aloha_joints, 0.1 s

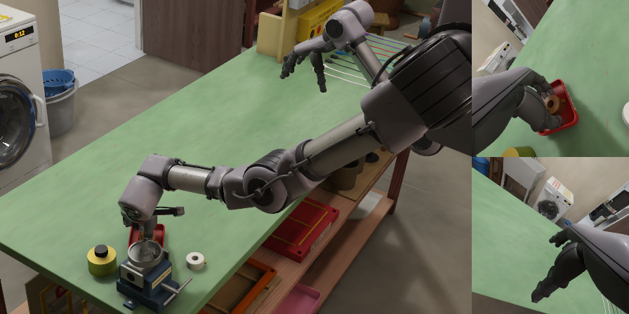R joints 17 1 113 1 -92 1, 530 -276 287, 0 0 -100, 100 0 0, 96, tips 15 -12 123, 26 105 124, 5 106 125, -16 106 122, -40 102 103. L joints 35 2 38 35 -50 -60, 605 218 22, -1 0 -100, -74 67 0, 45, tips 15 -16 124, 23 -76 125, 5 -77 125, -12 -42 58, -28 -39 53. Torso joints 658. Base. Camera -201 990 987, 50 -67 -55, -78 -62 6
[0.612, 0.039, 0.671, 0.604, -0.877, -1.043, 0.47, 0.015, -0.016, 0.124, 0.023, -0.076, 0.125, 0.005, -0.077, 0.125, -0.012, -0.042, 0.058, -0.028, -0.039, 0.053, 0.290, 0.023, 1.968, 0.022, -1.612, 0.009, 1.00, 0.015, -0.012, 0.123, 0.026, 0.105, 0.124, 0.005, 0.106, 0.125, -0.016, 0.106, 0.122, -0.040, 0.102, 0.103, 0.658, 0.000, 0.000, 0.000]

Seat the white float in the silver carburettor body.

[0.612, 0.039, 0.672, 0.604, -0.877, -1.042, 0.47, 0.015, -0.017, 0.124, 0.023, -0.077, 0.125, 0.005, -0.077, 0.125, -0.012, -0.041, 0.063, -0.028, -0.039, 0.057, 0.290, 0.023, 1.968, 0.022, -1.613, 0.009, 1.00, 0.015, -0.012, 0.123, 0.026, 0.105, 0.124, 0.005, 0.106, 0.125, -0.016, 0.106, 0.122, -0.040, 0.102, 0.103, 0.658, 0.000, 0.000, 0.000]
